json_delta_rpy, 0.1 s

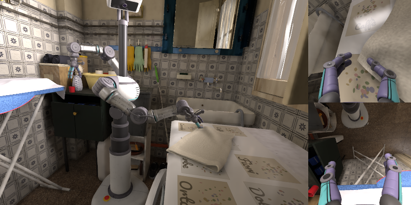R 271 53 244, 0 0 -100, 0 100 0, 83, tips 0 -50 96, 8 49 97, -8 49 97. L -511 101 25, -66 -41 -62, -7 86 -50, 26, tips 0 19 95, 8 -19 97, -8 -19 97. Camera -350 893 316, 13 -96 -23, -99 -15 5

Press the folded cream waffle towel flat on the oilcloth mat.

{"left": {"position": {"x": 0.4, "y": -0.7, "z": 5.9}, "grip": 0.45, "thumb": {"thumb_x": 0.0, "thumb_y": 5.3, "thumb_z": 0.1}, "index": {"index_x": 0.0, "index_y": -3.4, "index_z": -0.4}, "middle": {"middle_x": 0.0, "middle_y": -3.5, "middle_z": -0.3}}}
